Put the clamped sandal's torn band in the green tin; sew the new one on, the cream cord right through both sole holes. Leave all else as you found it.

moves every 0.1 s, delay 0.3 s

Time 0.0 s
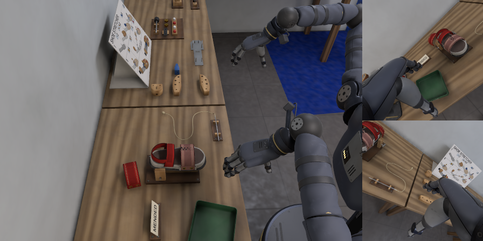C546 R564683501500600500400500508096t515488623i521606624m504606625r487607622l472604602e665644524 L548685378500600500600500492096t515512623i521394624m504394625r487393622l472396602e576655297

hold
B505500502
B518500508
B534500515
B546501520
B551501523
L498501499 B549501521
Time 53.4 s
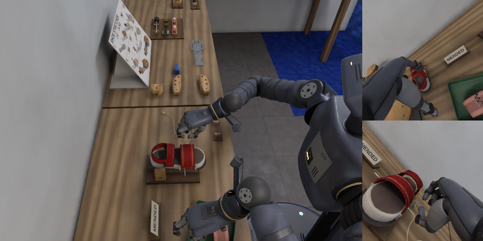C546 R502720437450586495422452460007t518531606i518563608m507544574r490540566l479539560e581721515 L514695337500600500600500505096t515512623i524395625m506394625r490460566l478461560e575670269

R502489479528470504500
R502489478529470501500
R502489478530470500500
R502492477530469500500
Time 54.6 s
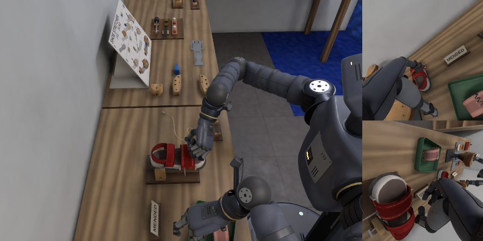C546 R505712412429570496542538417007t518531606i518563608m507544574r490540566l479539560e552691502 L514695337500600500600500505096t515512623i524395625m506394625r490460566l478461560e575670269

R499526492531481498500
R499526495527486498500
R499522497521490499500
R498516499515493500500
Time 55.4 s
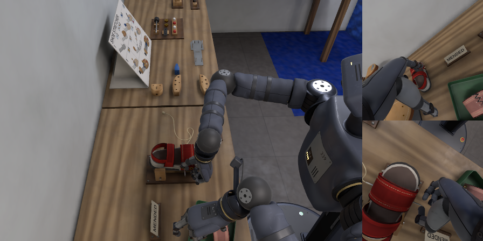C546 R505728403429570512570571499007t518531606i518563608m507544574r490540566l479539560e536682470 L514696337500600500600500505096t515512623i524395625m506394625r490460566l478461560e575670269

R492508502500500500500
R495505501
hold
hold
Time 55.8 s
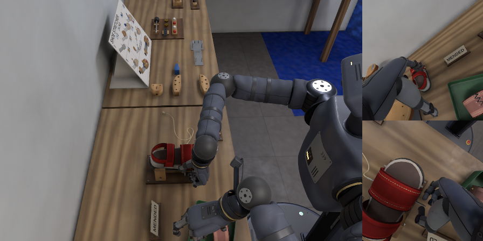C546 R502732403430570513571570504007t518531606i518563608m507544574r490540566l479539560e536683468 L514695337500600500600500505096t515512623i524395625m506394625r490460566l478461560e575670269

hold
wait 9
Li498499499m500512500
Li495499499m499536491
Li493498499m499554469
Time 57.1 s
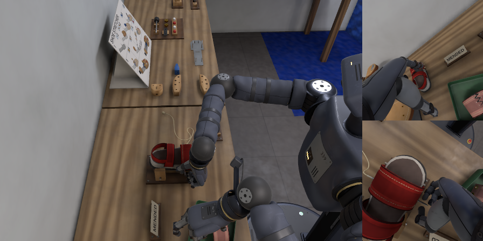C546 R501734404430570513571571504007t518531606i518563608m507544574r490540566l479539560e536684468 L514695337500600500600500505096t515512623i524395625m506394625r490460566l478461560e575670269

Li494497498m500545456
Lm501523465
Lm501506484
Lm501502493
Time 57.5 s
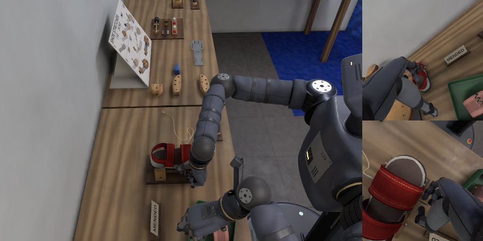C546 R501734404430570513571571504007t518531606i518563608m507544574r490540566l479539560e536684468 L514695337500600500600500505081t515512623i519398625m505434613r490460566l478461560e575670269

Lm500500495
Lm500500496
hold
R501500500t500505500i500495500
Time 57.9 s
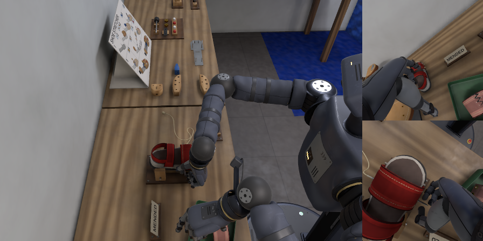C546 R501734404430570513571571504007t518531606i518563608m507544574r490540566l479539560e536684468 L514695337500600500600500505071t515512623i515395623m506457577r490460566l478461560e575670269

R502499500
R503499500i501495500
Ri501495500
Ri501495500
Rt500501500i500495500
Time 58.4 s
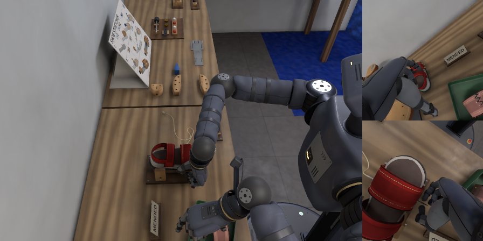C546 R501734404430570513571571504002t518535606i518560608m507544574r490540566l479539560e536684468 L514695337500600500600500505071t515512623i515395623m506456575r490460566l478461560e575670269

Rt500502501i500496500
Rt500503500
Rt500500499i500498499
Rt500503497i501496497m500500499r500500499l500500499
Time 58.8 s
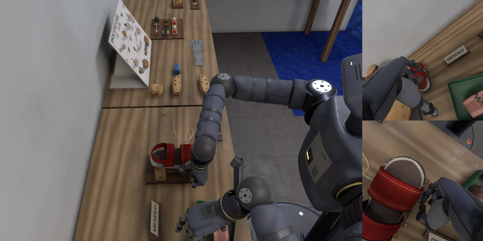C546 R502733404430570513571571504000t518537606i519554608m507544574r490540566l479539560e536684468 L514695337500600500600500505071t515512623i515395623m506457575r490460566l478461560e575670269

Rt501505496i502493495m500500497r500500497l500500497
Rt501507496l501500497
Rt501507497i501493496m500500497r500500497
Rm500500497r500500497l501501498
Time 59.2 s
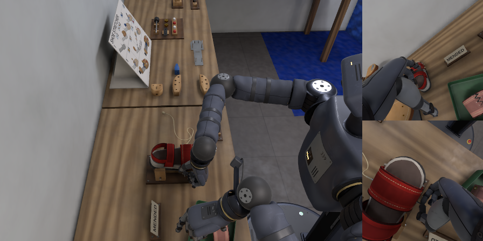C546 R501733404430570513571571504000t518538606i519552608m507544574r490540566l479539560e536684468 L514695337500600500600500505071t515512623i515395623m506457575r490460566l478461560e575670269

Ri498492495m500500497l501500498
R500500501501500500500t500507497m500500497r500500497l500500498
Rm500500497l500500498
Rm500500497r500501497l500500498
